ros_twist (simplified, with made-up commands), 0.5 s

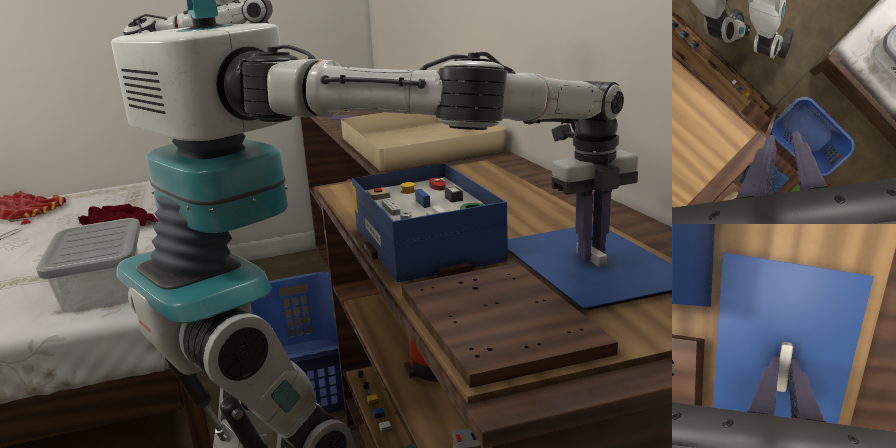R 466 -528 37, 0 0 -100, 90 -43 0, 15. L 375 319 215, 0 0 -100, -46 89 0, 25. Base. Camera -472 -1097 510, 54 76 -35, 79 -61 -10

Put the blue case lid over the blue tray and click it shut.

right_twist: {linear: {x: 0.000, y: 0.000, z: 0.119}, angular: {x: 0.00, y: 0.00, z: 0.00}}
right_gripper: {position: 0.000}
left_twist: {linear: {x: 0.000, y: 0.000, z: 0.000}, angular: {x: 0.00, y: 0.00, z: 0.00}}
left_gripper: {position: 0.025}
cmd_vel: {linear: {x: 0.000, y: 0.000}, angular: {z: 0.000}}
